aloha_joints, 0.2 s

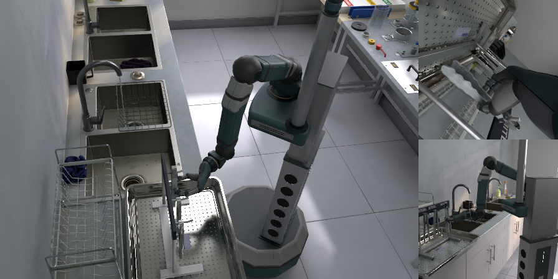R joints -75 57 119 -78 -92, 244 572 194, 78 62 -9, -62 78 -10, 26, tips 15 26 125, 24 68 125, 6 65 126. Torso joints 772. Base. Camera -214 1374 1376, 28 -65 -71, -89 -45 7
[-1.317, 0.990, 2.070, -1.361, -1.597, 0.27, 0.015, 0.026, 0.125, 0.024, 0.068, 0.125, 0.006, 0.065, 0.126, 0.772, 0.000, 0.000, 0.000]

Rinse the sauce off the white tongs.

[-1.314, 1.020, 2.052, -1.372, -1.598, 0.12, 0.015, 0.028, 0.125, 0.024, 0.068, 0.125, 0.006, 0.062, 0.125, 0.772, 0.000, 0.000, 0.000]
